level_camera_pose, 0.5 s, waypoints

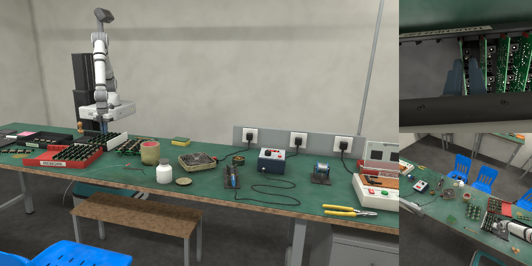R -576 516 1661, 0 100 -1, 95 0 -30, 8. Base. Camera 569, 0 30 95, 100 0 0
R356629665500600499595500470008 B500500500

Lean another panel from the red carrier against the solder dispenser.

R356629665500600499595500470023 B501500500
